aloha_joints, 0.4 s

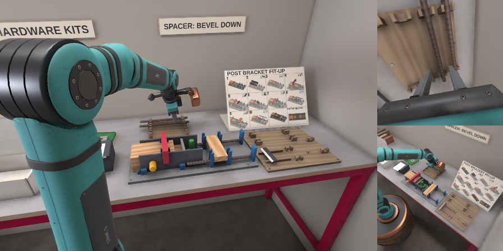R joints -32 1 110 0 46 70, 627 360 62, 33 21 -92, 55 75 36, 42. Camera 40 -315 510, 62 62 -49, 70 -72 -2
[-0.567, 0.014, 1.921, -0.001, 0.805, 1.222, 0.38]

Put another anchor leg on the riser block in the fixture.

[-0.567, 0.041, 1.931, -0.001, 0.770, 1.222, 0.20]
